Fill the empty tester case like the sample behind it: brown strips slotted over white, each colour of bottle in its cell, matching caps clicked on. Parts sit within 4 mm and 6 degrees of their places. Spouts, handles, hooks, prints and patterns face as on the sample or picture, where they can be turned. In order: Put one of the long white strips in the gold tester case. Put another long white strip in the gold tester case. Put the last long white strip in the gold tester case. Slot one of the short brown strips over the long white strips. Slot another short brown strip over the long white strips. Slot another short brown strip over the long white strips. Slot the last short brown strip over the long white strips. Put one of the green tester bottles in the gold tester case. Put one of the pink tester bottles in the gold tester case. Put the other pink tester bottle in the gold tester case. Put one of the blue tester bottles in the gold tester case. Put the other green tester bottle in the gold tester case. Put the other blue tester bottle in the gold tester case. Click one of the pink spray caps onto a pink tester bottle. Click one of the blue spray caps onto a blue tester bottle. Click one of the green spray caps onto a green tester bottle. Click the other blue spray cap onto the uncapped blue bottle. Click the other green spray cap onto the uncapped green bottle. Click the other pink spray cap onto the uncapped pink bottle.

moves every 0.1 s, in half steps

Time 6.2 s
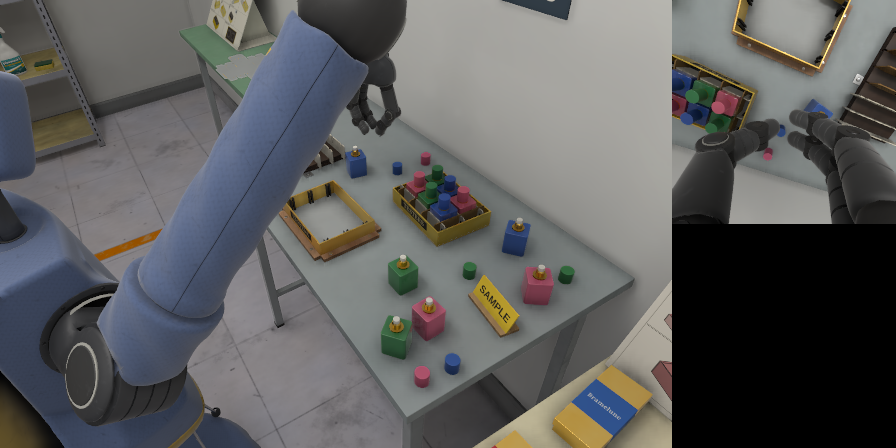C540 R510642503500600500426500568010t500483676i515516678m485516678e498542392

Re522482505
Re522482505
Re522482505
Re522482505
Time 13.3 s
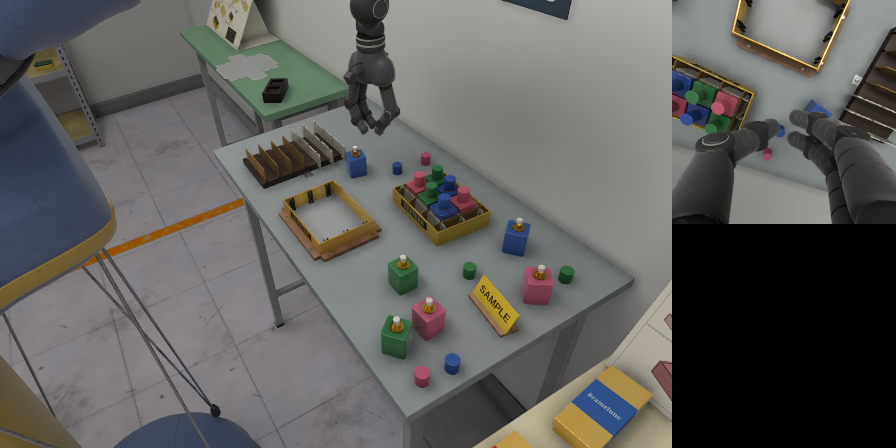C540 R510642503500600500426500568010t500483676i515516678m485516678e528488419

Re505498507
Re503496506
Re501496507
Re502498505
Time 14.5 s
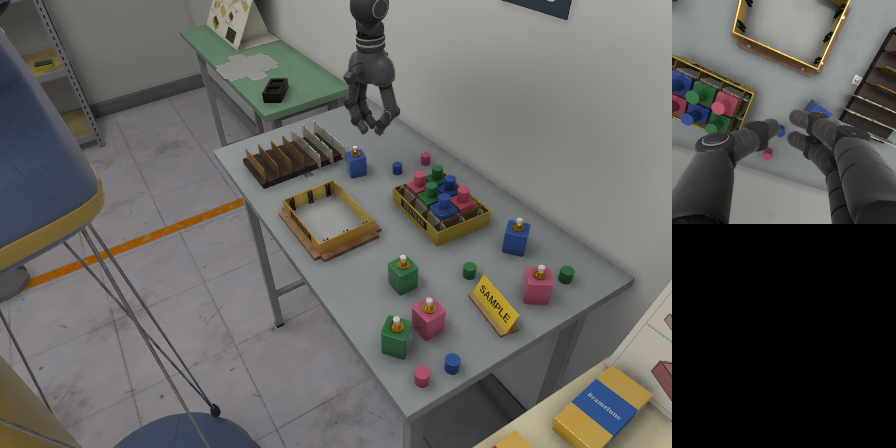C540 R510642503500600500426500567010t500483676i515516678m485516678e529485421

R485496519502488501500e500518509
R474496538502474501500e497532519
R468496546502466501500e497548521
R466494552502464501500e489536528
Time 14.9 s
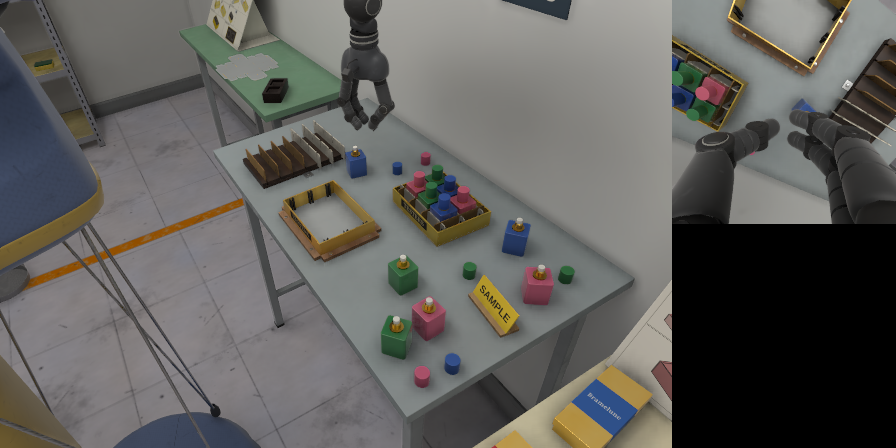C540 R506641510499600501416499554010t500483676i515516678m485516678e528491424

R466496552502462501500e479524538
R464494553502462501500e479528538
R465494551502464501500e475524541
R465496551502462501500e468512546
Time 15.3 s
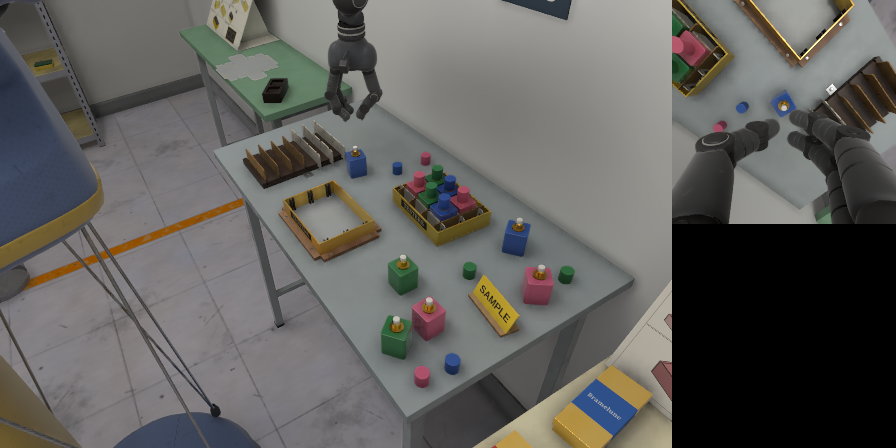C540 R499641522497600501404497528010t500483676i515516678m485516678e523495432

R466496552502462501500e460504551
R466494554501464503500
R466494554501464503500
R465496551502462501500e459516548
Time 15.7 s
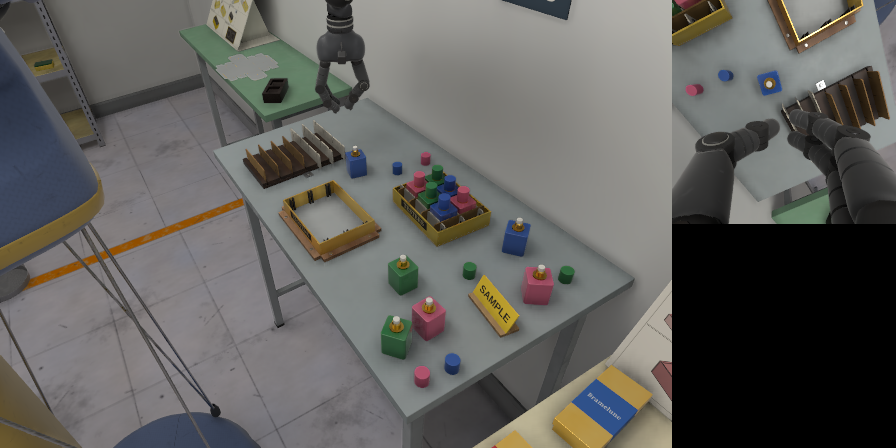C540 R492640534495600500400495499010t500483676i515516678m485516678e514495443

R465496551500462500500e465530542
R466494552500464500500e460522544
R465496551501464503500e446508552
R465496551501464503500e440504554
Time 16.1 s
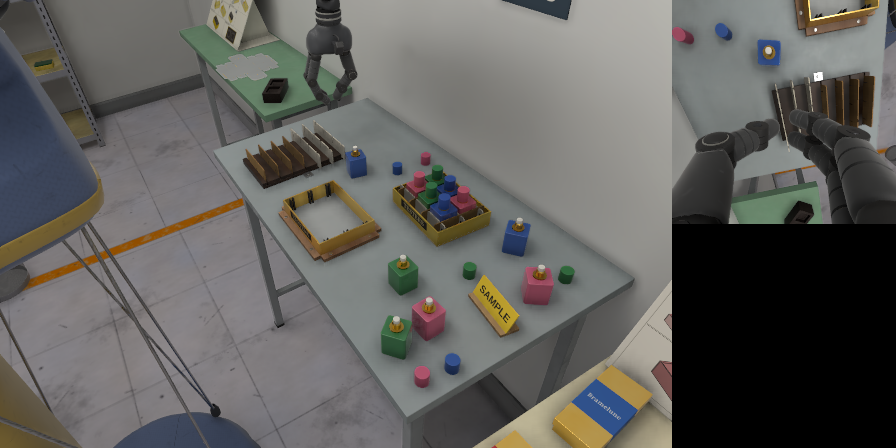C540 R484640546494600498405494470010t500483676i515516678m485516678e505497453

R469496544500468500500e447508546
R475496537500474500500e460518535
R487498520500484500500e481518517
R494498506
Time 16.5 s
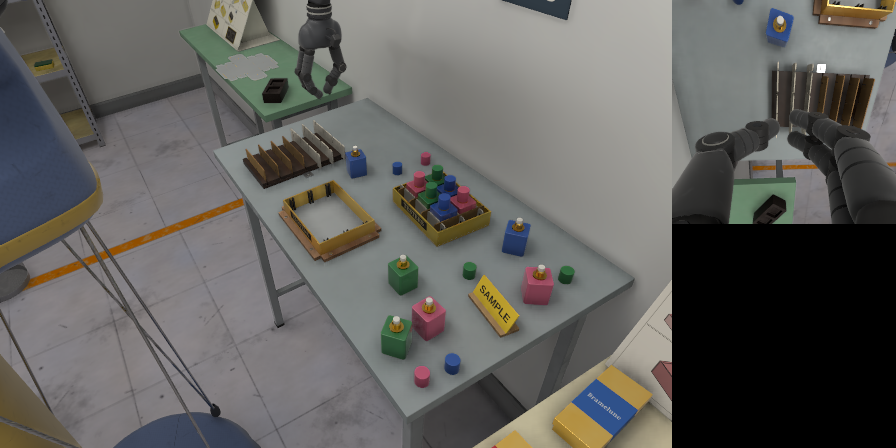C540 R479640554494600497413493452010t500483676i515516678m485516678e497499460

hold
hold
R500520500
R499546502e498558508
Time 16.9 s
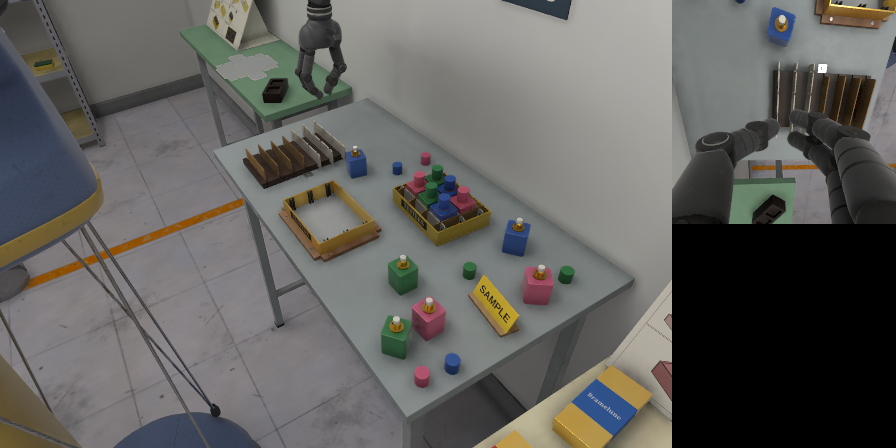C540 R480641554494600497413493452010t500483676i515516678m485516678e496500461

R501572503e500586509
R503588502
R501584503
R497568501e488578505
